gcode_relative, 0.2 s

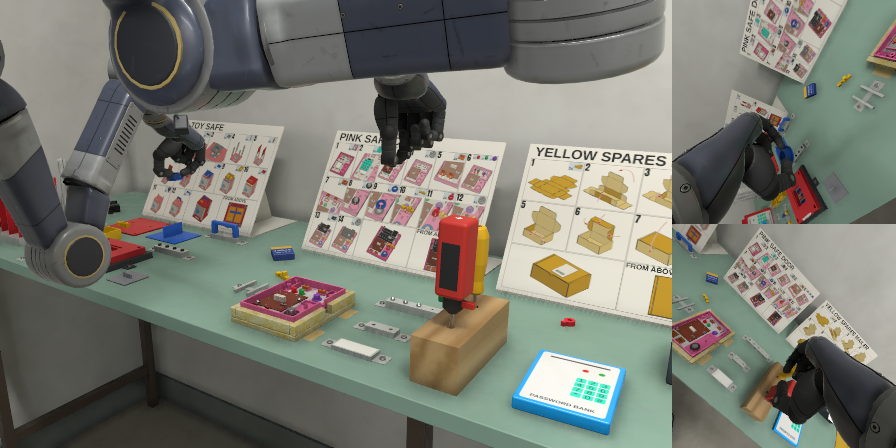R 400 -243 292, 0 0 -100, 99 17 0, 4, tips 18 33 106, 18 61 108, 6 44 74, -10 40 66, -21 39 59. L 465 259 220, 3 46 -89, -99 13 4, 8, tips 17 -30 107, 18 -61 109, 7 -45 63, -10 -43 56, -22 -42 50. Base. Camera -280 -599 428, 80 53 -27, 55 -83 -1

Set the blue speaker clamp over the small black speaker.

T1 G91 G1 X0.0 Y0.0 Z0.0 A0.0 B0.0 C0.0 S4.5
T2 G91 G1 X0.0 Y0.0 Z0.0 A0.0 B0.0 C0.0 S0.0
M100 (base) 0.0 -13.5 0.0
